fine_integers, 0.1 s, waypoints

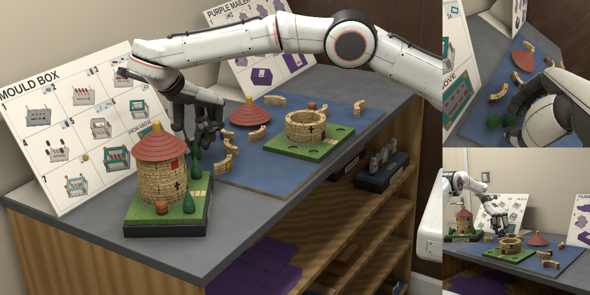R 735 88 49, 0 0 -100, -26 -97 0, 28, tips 21 41 177, 34 89 179, 9 92 178, -14 57 94, -31 55 85. Base. Camera 31 1316 708, 41 -80 -43, -90 -43 -6
73456,8837,4924,-31142,4046,-22,2830,2140,4087,17682,3407,8915,17869,899,9179,17798,-1393,5702,9399,-3059,5501,8464,0,0,0

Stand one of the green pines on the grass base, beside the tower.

73455,8837,4016,-31189,4049,24,1908,2139,4585,17681,3405,8220,17766,898,8684,17797,-1397,5710,9397,-3007,5624,8379,-28,-38,0
